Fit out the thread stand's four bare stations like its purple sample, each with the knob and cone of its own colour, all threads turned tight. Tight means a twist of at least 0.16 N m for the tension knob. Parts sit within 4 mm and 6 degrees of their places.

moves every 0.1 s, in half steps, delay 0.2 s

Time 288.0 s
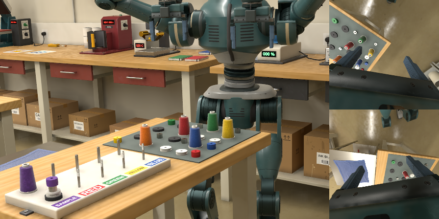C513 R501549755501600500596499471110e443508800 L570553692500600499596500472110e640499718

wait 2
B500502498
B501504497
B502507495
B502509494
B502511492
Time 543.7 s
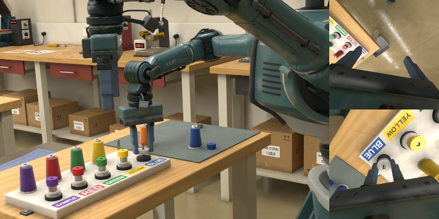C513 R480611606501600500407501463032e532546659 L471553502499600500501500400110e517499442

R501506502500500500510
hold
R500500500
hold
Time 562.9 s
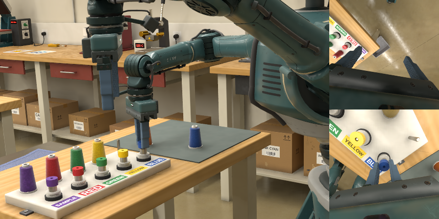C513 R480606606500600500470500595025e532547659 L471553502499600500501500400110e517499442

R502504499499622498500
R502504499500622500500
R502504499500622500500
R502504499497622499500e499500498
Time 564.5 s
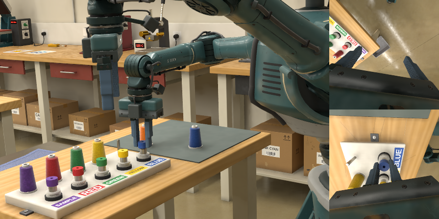C513 R480606606500600500593500464025e532548659 L471553502499600500501500400110e517499442

R500500500500382500500
R500500500500380500500
R501500502501378502500
R501500502501378502500e500494500
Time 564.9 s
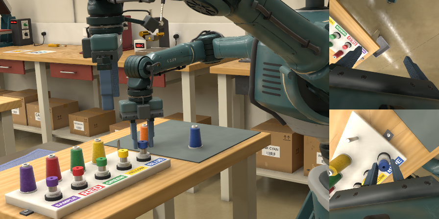C513 R480607606500600500594500535032e532548659 L471553502499600500501500400110e517499442

R500500500500378500500
R500498500500378500500
R500500500500378500500
R501500502500378500500
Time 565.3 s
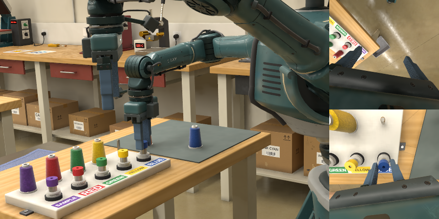C513 R480607606500600500534500594032e532547659 L471553502499600500501500400110e517499442

R498500501500378500500e501494502
R498500501500380500500
R500500500501378502500
R500500500500378500500
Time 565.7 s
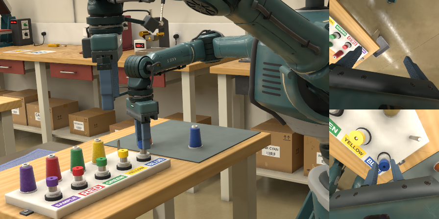C513 R480607606501600500440500580032e532546659 L471553502499600500501500400110e517499442

R498500501500378500500
R498500501500380500500e501496502
R500500500500378500500
R500500500500378500500
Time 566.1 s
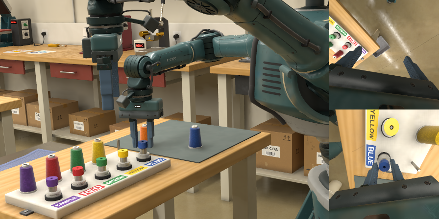C513 R480607606501600500401501517032e532547659 L471553502499600500501500400110e517499442

R500500500500378500500
R500500500500378500500e501494502
R500500500500380500500
R499500498500380500500
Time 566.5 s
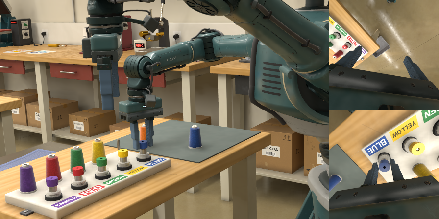C513 R480607606500600500431500428032e532546659 L471553502499600500501500400110e517499442

R499500498500380500500
R499500498500382500500
R500500500501400502500e501494502
R500500500500428500468
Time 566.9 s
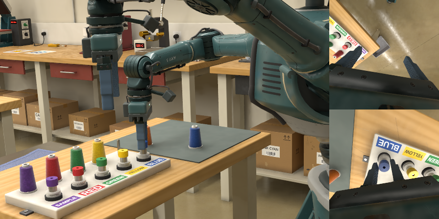C513 R480607606501600500499500400032e532546659 L471553502499600500501500400110e517499442

R500500500500484500500
R500500500500538500500
R500500500500584500500
R500500500500608500500
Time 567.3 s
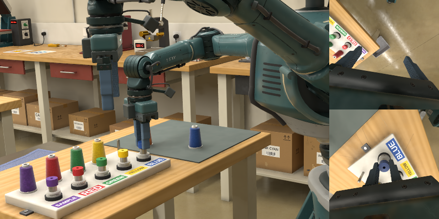C513 R480607606501600500546500411026e532545659 L471553502499600500501500400110e517499442

R500500500500620500500
R500500500500622500500e501494502
R501500502500622500500
R501500502500620500500
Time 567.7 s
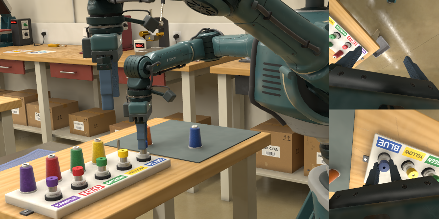C513 R480607606500600500478500402025e532546659 L471553502499600500501500400110e517499442

R501500502500622500500
R503500501500622500500
R503500501500622500500
R503500501499622498500
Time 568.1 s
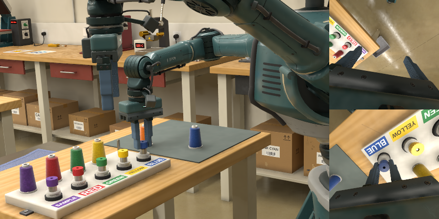C513 R480607606500600500411500454025e532546659 L471553502499600500501500400110e517499442

R503500501500622500500e500498500
R503500501500622500500
R503500501499622498500
R503500501500622500500
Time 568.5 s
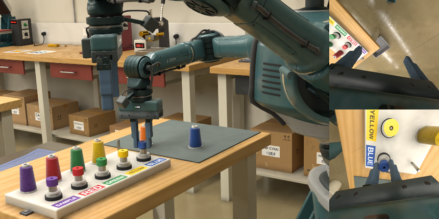C513 R480607606500600500408500538025e532547659 L471553502499600500501500400110e517499442

R502498499500622500500
R502498499499620498500e501496502
R502498499500622500500
R502498499500622500500
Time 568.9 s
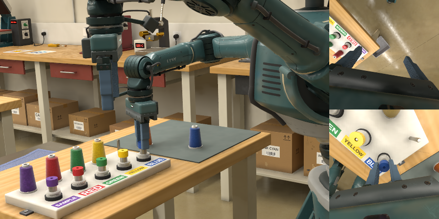C513 R480607606500600500470500595025e532547659 L471553502499600500501500400110e517499442

R502498499498622501500
R502498499498620501500
R502498499497620499500
R501498497497622499500e500498500
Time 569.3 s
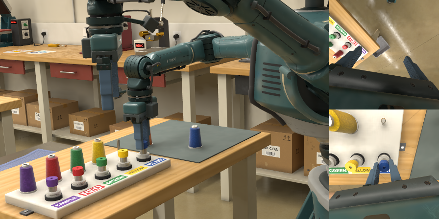C513 R480607606500600500553500585025e532547659 L471553502499600500501500400110e517499442

R501498497499622498500
R501498497500618500500
R501498497498600501500
R502498499498576501500
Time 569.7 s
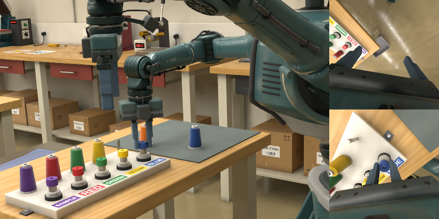C513 R480607606500600500599500514025e532548659 L471553502499600500501500400110e517499442

R500498500500542500500
hold
hold
hold
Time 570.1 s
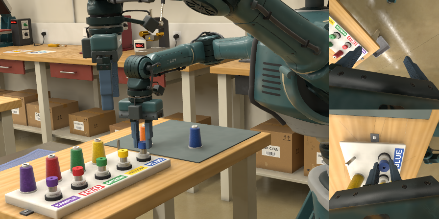C513 R480607606500600500591500459025e532549659 L471553502499600500501500400110e517499442

hold
hold
R499496498
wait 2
R502496499500474500510
R502496499500444500507
R502496499500412500500e501492502
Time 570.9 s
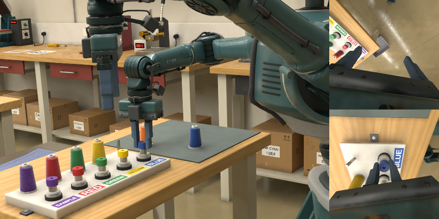C513 R480607606500600500592500460025e532549659 L471553502499600500501500400110e517499442

R500500500500392500500
R501502502500382500500
R501502502500380500500
R502500499500378500500
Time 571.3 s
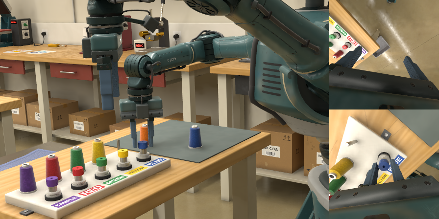C513 R480606606500600500597500525032e532548659 L471553502499600500501500400110e517499442

R500500500500378500500e497490499
R500500500500378500500
R501500502501378502500
R501500502501378502500
